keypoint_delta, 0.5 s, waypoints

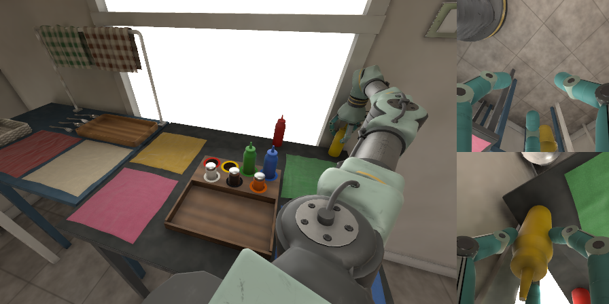R 472 428 658, 8 99 12, -96 10 -24, 40, tips 0 -28 146, 25 14 146, -24 14 146. L -498 330 -106, 0 100 0, -57 0 -82, 58, tips 0 37 146, 32 -19 147, -32 -19 147. Base. Head -55 38. Camera 529, 0 62 79, 100 0 0

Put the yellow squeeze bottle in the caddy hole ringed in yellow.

R495485495486502497514499504t500510496i487493495m514492495 L500500500503500503497500496t500500500i500500500m500500500 B500500500
